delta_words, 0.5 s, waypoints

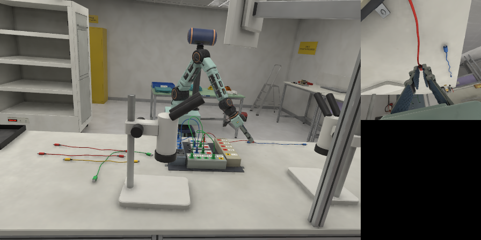R 496 536 1377, 66 74 -12, 17 0 99, 12. Base. Camera 606, 2 31 95, 100 -8 0

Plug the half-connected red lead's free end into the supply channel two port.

R left 56 up 61 near 25 tipaway 3 ccw 7 tipleft 31 close 12
